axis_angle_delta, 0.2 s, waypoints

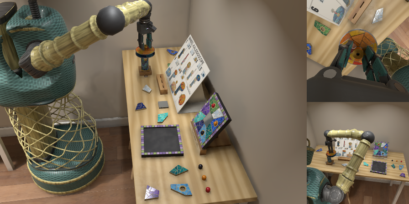R 624 71 1003, 0 1 -100, -89 -46 -1, 38. Camera 607 -1490 1808, 3 78 -62, 100 -4 0

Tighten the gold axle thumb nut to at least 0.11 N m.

position: -0.1 -0.1 -0.1; rotation: -0.01 -0.01 1.00 49.6
